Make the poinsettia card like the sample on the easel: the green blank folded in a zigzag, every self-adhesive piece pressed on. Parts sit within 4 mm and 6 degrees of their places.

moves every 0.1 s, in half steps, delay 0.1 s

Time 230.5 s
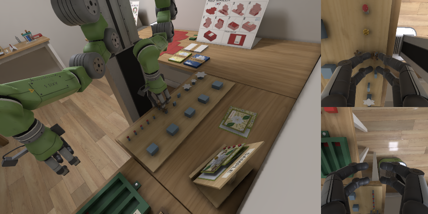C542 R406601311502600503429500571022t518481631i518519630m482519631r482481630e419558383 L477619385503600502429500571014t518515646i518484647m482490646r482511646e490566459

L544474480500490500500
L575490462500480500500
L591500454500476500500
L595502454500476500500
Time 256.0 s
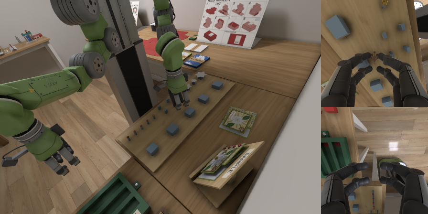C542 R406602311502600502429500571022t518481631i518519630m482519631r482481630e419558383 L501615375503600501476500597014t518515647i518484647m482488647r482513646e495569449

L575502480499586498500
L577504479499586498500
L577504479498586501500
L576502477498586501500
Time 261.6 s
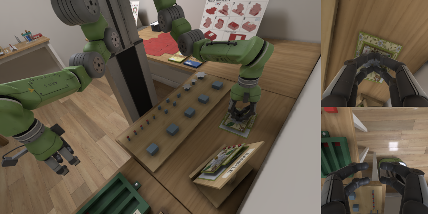C542 R406601311503600502429500571022t518481631i518519630m482519631r482481630e419558383 L556623356499600497594500465000t518507647i518495647m482493647r482505647e521571426

Lt500495498i500506497r500494497
Li500507497m500507497r500493497
hold
L498516505
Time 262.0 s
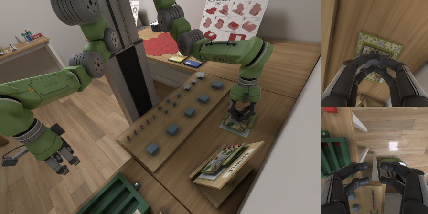C542 R406602311503600503429500571022t518481631i518519630m482519631r482481630e419558383 L556623356499600497594500465000t518506646i518494646m482493646r482505646e521571426

L498512505
L498508505
L500502504
L500496504
L500486504
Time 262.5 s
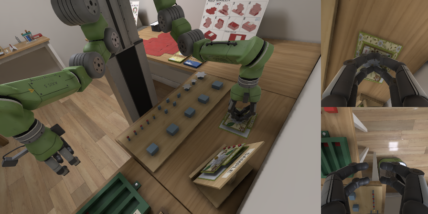C542 R406602311502600503429500571022t518481631i518519630m482519631r482481630e419558383 L556623356499600497594500465000t518506647i518494646m482493646r482505647e521571426

L499472503
L499464503
L499464503
L501472502
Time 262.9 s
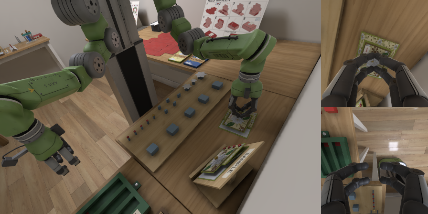C542 R406601311502600502429500571022t518481631i518519630m482519631r482481630e419558383 L556618356499600497594500465000t518506647i518494647m482493646r482505647e521570426

L501486502
Le502510499
Li500507497m500506498r500494497
hold
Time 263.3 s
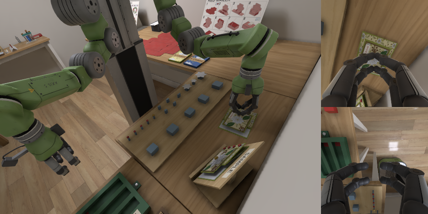C542 R406601311502600503429500571022t518481631i518519630m482519631r482481630e419558383 L556615356499600497594500465000t518506647i518494647m482493646r482505647e521569425

Lt500496499i500506498
Lt501500500i500502499m500502499r500498499
Lt500516505i500485505m500485505r500516505
Lt500538506i500459506m500458506r500535507
Lt500557502i500446502m500448503r500559502
Lt500551496i500448497m500447496
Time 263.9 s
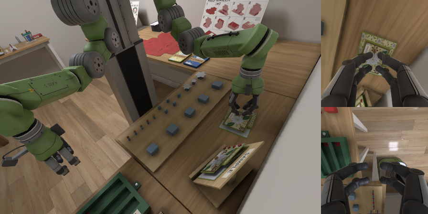C542 R406601311502600503429500571022t518481631i518519630m482519631r482481630e419558383 L556615356499600497594500465023t518521651i518481651m482480651r482517651e521569425

Lt500530495i500463493m500465493r500537494
Lt500515495i500480495r500520494
Lt500507497
Lt500505498
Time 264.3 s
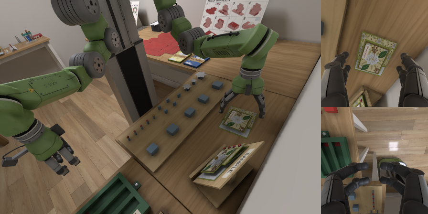C542 R406601311502600503429500571022t518481631i518519630m482519631r482481630e419558383 L556615356499600497594500465125t518570648i518429648m482429647r482569649e521569425

Lm500499500
L498498505t500489500i500504500m500505500r500496500
L497498513t500486500i500510499m500511500r500490500
L495498521500496500500i500511500m500512500r500488500
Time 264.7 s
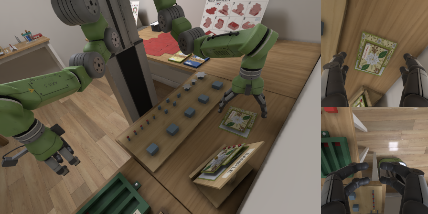C542 R406601311502600503429500571022t518481631i518519630m482519631r482481630e419558383 L556615357499600497594500465126t518573647i518427647m482427647r482573647e521569425

L492496529500492500500t500492500i500510500m500511500r500489500
L490496539500492500500t500494500i500511500m500511500r500489500
L488496547500490500500t500494500i500511500m500511500r500489500
L486498552500488500500t500495500i500510500m500511500r500489500
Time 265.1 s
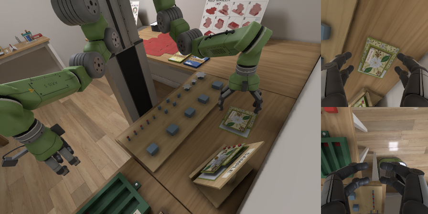C542 R406602311502600503429500571022t518481631i518519630m482519631r482481630e419558383 L554615362499600497595500469102t518559647i518441647m482441647r482559647e519572430

L485498555500488500500t500494500i500511500m500511499r500489500
L484496557500488500500t500493500i500511496m500511495r500489495
L484496557501486502500t500492500i500511493m500512490r500489491
L486498556501486502500t500492499i500512487m500513485r500488486
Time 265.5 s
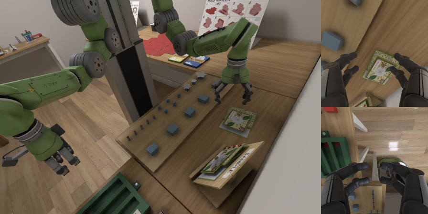C542 R406601311502600503429500571022t518481631i518519630m482519631r482481630e419558383 L551614373500600496597499478081t518551647i518454646m482455646r482545646e515576440

L486498556501488502500t500492496i500511487m500508491r500490488
L484498557502488499500t500492492i500504493m500504493r500496493e476494546
L484496557502486499500t500491489i500503495m500502497r500498496
L485496555501486502500t500490489i500499500m500499500r500501500
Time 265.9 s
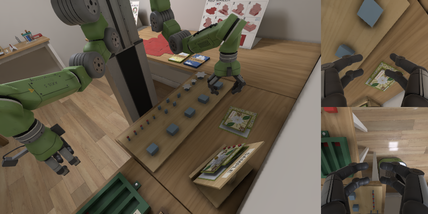C542 R406602311503600503429500570022t518481631i518519630m482519631r482481630e419557383 L548614385500600496599500488057t518541643i518468633m482468633r482532632e510577450

L486500556501488502500t500493498i500505498m500503499r500496498
L485498555500488500500t500503503i500501499m500500499r500499499
L483498556500486500500t500501500m500501499r500499499
L484496557501486502500t500499496i500500499m500501499r500499500
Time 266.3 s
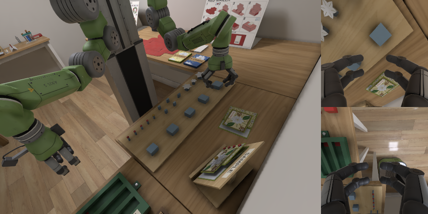C542 R406602311502600503429500570022t518481631i518519630m482519631r482481630e419557383 L544613397500600496600500497046t518533636i518470631m482469631r482530630e504577460

L486496556503488501500t500497497i500504499m500504499r500496499
L485498555503488501500t500497496i500499500m500499500r500501500
L485498555500488500500i500499500m500499500
L484498557500488500500
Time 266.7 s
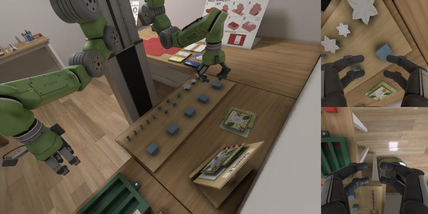C542 R406601311502600503429500571022t518481631i518519630m482519631r482481630e419557383 L541612409500600496600500507044t518532633i518471630m482471630r482528630e498576470

L484496557500486500500t500500499
L485496555501486502500
L485498555503488501500
L485498550502490499500
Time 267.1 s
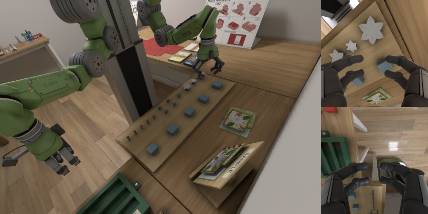C542 R406601311502600503429500571022t518481631i518519630m482519631r482481630e419557383 L538612420501600496598500517045t518531631i518469630m482469630r482531630e491576479

L489498544500490500500
L492500533501492502500
L494500523501494502500
L496500515
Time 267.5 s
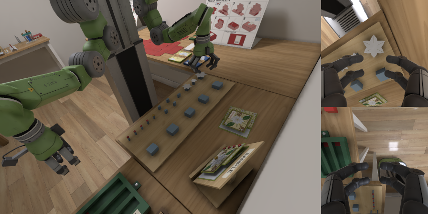C542 R406601311502600502429500571022t518481631i518519630m482519631r482481630e419557383 L535611430501600496597500524045t518531631i518469630m482469630r482531630e485575485

hold
L499500503
hold
hold
L501510502
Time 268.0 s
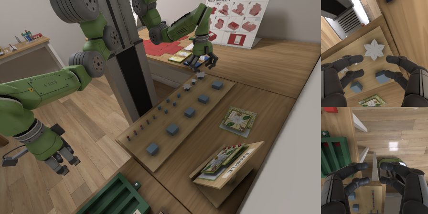C542 R406601311502600502429500571022t518481631i518519630m482519631r482481630e419557383 L535611431501600496597500526045t518531631i518469630m482469630r482531630e484574486

L501522502
L499536503500498500500
L498542501
L498536501
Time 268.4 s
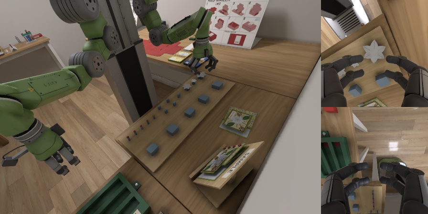C542 R406601311502600502429500571022t518481631i518519630m482519631r482481630e419557383 L535616431501600497596500526045t518531631i518469630m482469630r482531630e484577486

L498524501
L499512503
L499504503
hold
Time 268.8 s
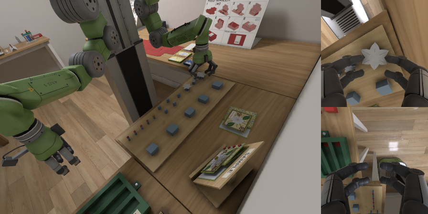C542 R406601311502600502429500571022t518481631i518519630m482519631r482481630e419557383 L534622431501600497596500527045t518531631i518469630m482469630r482531630e483580487

hold
L501500502t500496499i500503500m500502500r500498500
Lt500494499i500505500m500505500r500495500
Lt500494500
Li500505500m500505500r500495500
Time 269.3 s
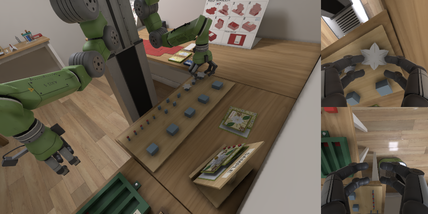C542 R406601311502600502429500571022t518481631i518519630m482519631r482481630e419557383 L535622431501600497596500527038t518527630i518472630m482472630r482528630e483580487

Li500500501m500505500r500496500
Lt500498500i500499500r500496500
Lt500501500i500502500m500501500r500499500
Lt500500499i500504499m500502499r500498499
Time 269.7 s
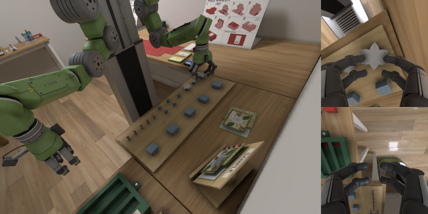C542 R406601311502600502429500571022t518481631i518519630m482519631r482481630e419557383 L535622431501600497596500527035t518525631i518474631m482477630r482523630e483580487

Lt500499499i500505499
Lr500498500
hold
Li500505499m500501500
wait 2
L501498502
L501496502
L501494502t500497499m500501500r500499499
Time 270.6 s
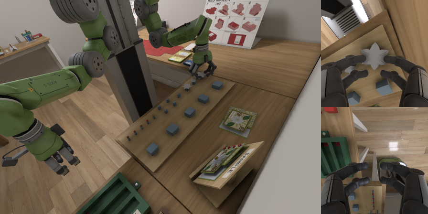C542 R406601311503600503429500571022t518481631i518519630m482519631r482481630e419557383 L534622431501600497596500527034t518526630i518475630m482479629r482521630e483580487

L500492500
L502480495
L504472482
L512480449500498500500
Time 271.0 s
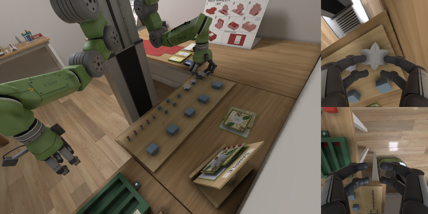C542 R406601311502600502429500571022t518481631i518519630m482519631r482481630e419557383 L535619431501600497596500527034t518526631i518476631m482480629r482521629e484579487

L522492419500496500500
L526498401500496500500
L526500397499496498500
L526500397497496499500
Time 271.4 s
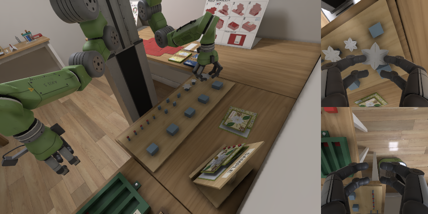C542 R406601311502600502429500571022t518481631i518519630m482519631r482481630e419557383 L539617415501600497596500529034t518526631i518476631m482480629r482521629e494577476

Re500498500 L527500399497496499500e550500417
L527498399497496499500
L527498399497496499500
L527498399497494499500
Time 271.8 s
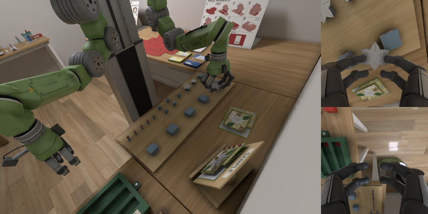C542 R406602311502600503429500571022t518481631i518519630m482519631r482481630e419557383 L544617393501600498595500531034t518526631i518476631m482480629r482521629e505576458

L525500400
L527500399497496499500
L527500399497496499500
L526498401497496499500
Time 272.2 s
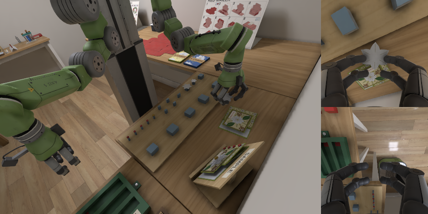C542 R406601311502600502429500571022t518481631i518519630m482519631r482481630e419557383 L550618371501600498594500534034t518526631i518476631m482480629r482521629e514571439

L525498407496496497500
L520498425496496497500
L515498450
L509498478
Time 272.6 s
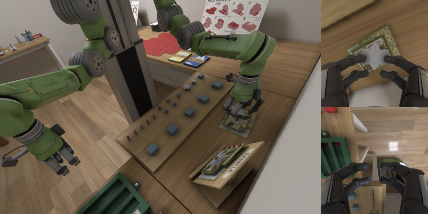C542 R406602311502600502429500571022t518481631i518519630m482519631r482481630e419557383 L555618351501600498593500537034t518526631i518476631m482480629r482521629e520561422

hold
L501500502
hold
hold
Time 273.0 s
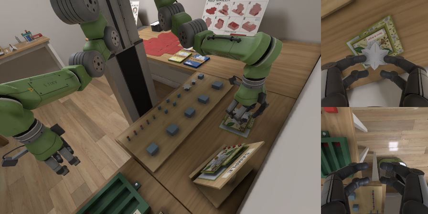C542 R406601311502600502429500571022t518481631i518519630m482519631r482481630e419557384 L556618347502600497593500538034t518526631i518476631m482480629r482521629e521559419

L498514501
L496528502500502500500
L496532502
L496526502498502501500
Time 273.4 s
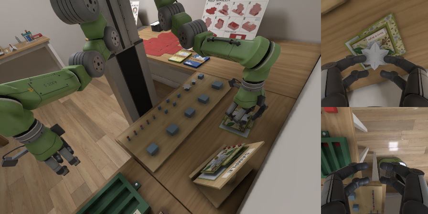C542 R406602311502600503429500571022t518481631i518519630m482519631r482481630e419557383 L556621347502600497593500537034t518526631i518476631m482480629r482521629e521560419

L497522504
L500518504i500505499r500499501
L501510502t500499500i500502499m500498501r500502501
Lt500502500i500497500m500493501r500506501
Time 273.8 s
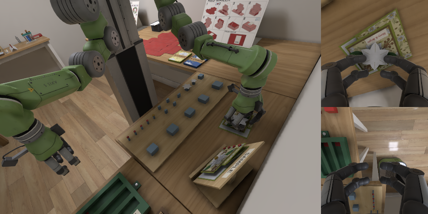C542 R406601311502600503429500571022t518481631i518519630m482519631r482481630e419557383 L555626347501600497593500536034t518526631i518476631m482480629r482521629e521562419

L499498503t500504500i500494500m500490501r500510501
Lt500505500i500493500
hold
hold
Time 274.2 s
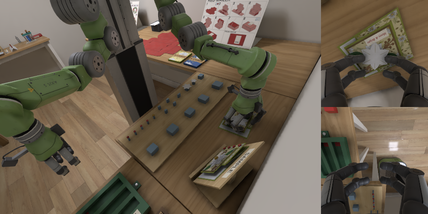C542 R406602311502600503429500571022t518481631i518519630m482519631r482481630e419557383 L555627347501600496593500536041t518529631i518472631m482472630r482528630e521562419

Li500499500
hold
hold
L501494502
L501490502
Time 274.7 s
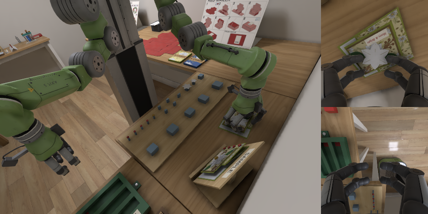C542 R406602311502600503429500571022t518481631i518519630m482519631r482481630e419557383 L555627347501600496593500536046t518531631i518469631m482470630r482530631e521562419

L502490504495500498500
L502496504491500496500
L500498504
L499498503497500499500
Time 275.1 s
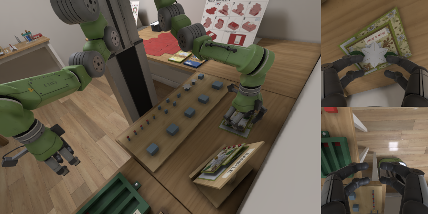C542 R406601311502600503429500571022t518481631i518519630m482519631r482481630e419557383 L556625347503600493593500536046t518531631i518469631m482470630r482530631e520564421

hold
Lt500499500i500503500m500503500r500497500
Lt500493500i500508500m500508500r500492500
Lt500488500i500512500m500512500r500488500
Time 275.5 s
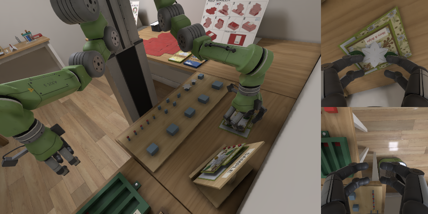C542 R406602311502600503429500571022t518481631i518519630m482519631r482481630e419557383 L556625347503600492593500536044t518531631i518470631m482471630r482529631e520564422

Lt500488500i500512500m500512500r500488500
Lt500491500i500511500m500510500r500490500
Lt500494500i500505500m500505500r500495500
Lt500503500i500501500m500501500r500499500
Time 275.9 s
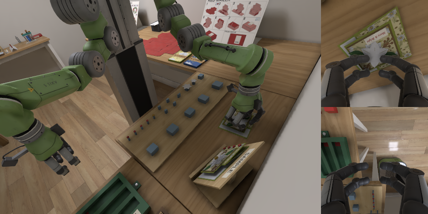C542 R406601311502600503429500571022t518481631i518519630m482519631r482481630e419557383 L556625347503600492593500536018t518517631i518483631m482484630r482516631e520564422

Lt500504499i500503499m500503499r500496499
Lt500501500i500502500m500501500r500498500
Lt500499500i500501500r500499500
Lt500496499i500502499m500502499r500498499
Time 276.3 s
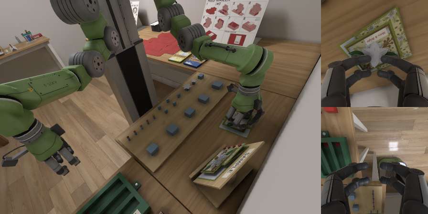C542 R406602311502600503429500571022t518481631i518519630m482519631r482481630e419557383 L556625347503600492593500536017t518519631i518486630m482486630r482514630e520564422

Lt500497500i500501500m500500501r500501500
Lt500498499i500502499m500502499r500498499
Lt500498499i500502499r500498499
Lt500499500i500501500m500501500r500499500
Lt500498501i500499501m500499501r500501501
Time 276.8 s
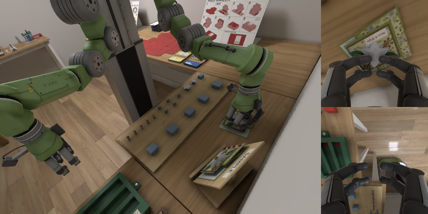C542 R406602311502600503429500571022t518481631i518519630m482519631r482481630e419557383 L556625347503600492593500536011t518515630i518488630m482488630r482512630e520564422

Lt500499501r500502501
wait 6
L500504504
L500510504
L499512503
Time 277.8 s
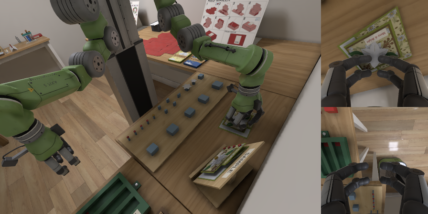C542 R406602311502600503429500571022t518481631i518519630m482519631r482481630e419557383 L556626347503600492593500536011t518514630i518487631m482487631r482514630e520564422

L499512503
L498514505
L496518506i500499501
Lt500501502
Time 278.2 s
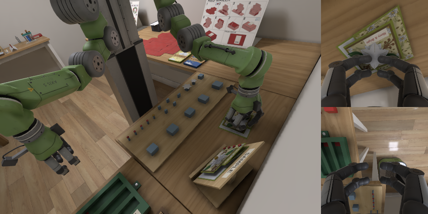C542 R406601311503600502429500571022t518481631i518519630m482519631r482481630e419557383 L556627347503600492593500536011t518514629i518487629m482487631r482514630e520565422

Li500498502
Lt500501503
Li500498503
L496518506t500501504
L496520506i500498503
L496524506
Lt500502504i500497504
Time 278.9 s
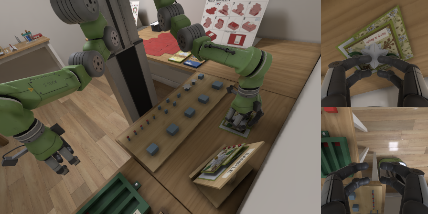C542 R406601312503600502429500571022t518481631i518519630m482519631r482481630e419557383 L556627347504600492593500536010t518513629i518487629m482487631r482514630e520564421

hold
Lt500502505
hold
Lt500503505i500497504
L496520506498500501500i500497504
L496514506
L498508505t500504505
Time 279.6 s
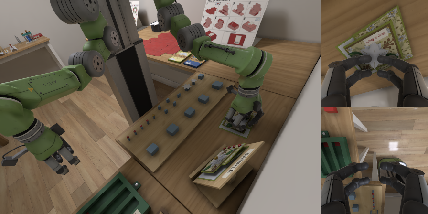C542 R406601312503600502429500571022t518481631i518519630m482519631r482481630e419557383 L556627347504600492593499536010t518513630i518487630m482487631r482514630e520564421

L500502504i500496504
L500498504
L502490504t500507503i500494502m500497500r500502500
L501476502t500513502i500488501m500492500r500508500
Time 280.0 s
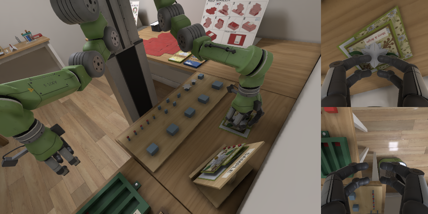C542 R406602311502600503429500571022t518481631i518519630m482519631r482481630e419557383 L556626347503600492593500536012t519514632i518486633m482487631r482514630e520564422

L496460506t500516499i500487498m500487500r500512500
L477454534500502500500t500508497i500492497
L456460565t500502497m500493500e468530552
L444474584503504501500t500498498r500503500e460540567
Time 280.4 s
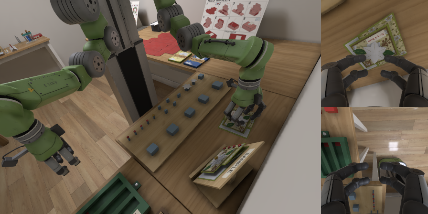C542 R406602311502600503429500571022t518481631i518519630m482519631r482481630e419557383 L554619349503600492593500536039t519529633i518474632m482476631r482523631e519565424

L437486592503506501500t500498499
L435494593504506503500
L435496593505504502500
L436496595505504502500
